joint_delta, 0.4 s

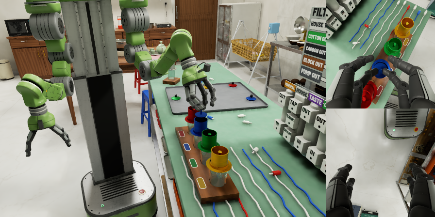R joints 18 -35 58 94 68 -158 -40, 358 -287 60, 0 0 -100, 0 100 0, 126, tips 18 -74 147, 18 74 147, -18 74 147, -18 -74 147. L joints 8 -10 68 71 134 124 -128, 593 280 210, 48 12 -87, 24 -97 0, 30, tips 19 23 147, 18 -23 146, -18 -12 148, -18 12 148. Torso joints 701. Base. Camera 1279 -163 579, -84 34 -42, 39 92 -4

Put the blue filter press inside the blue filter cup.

L496498479509517472515501i500500500m500518492r500482492 B500500500
